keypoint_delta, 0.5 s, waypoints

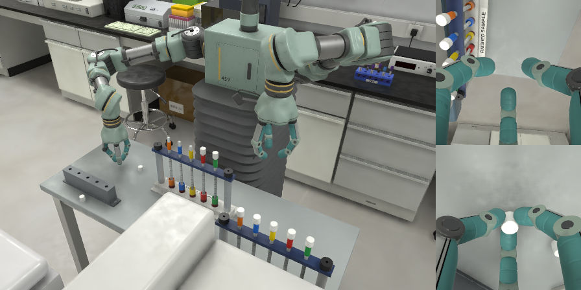R -354 802 1063, 0 100 0, 98 0 -19, 11, tips 0 -12 146, 12 7 146, -12 7 146. L 131 492 693, 0 100 0, -13 0 99, 32, tips 0 24 147, 21 -12 147, -21 -12 147. Base. Camera 831, 1 57 82, 100 -1 0

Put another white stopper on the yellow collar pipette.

R602368485498498477476500481t500511494i488493493m513493493 L500500500501500496500500505t500500500i499500500m500501500
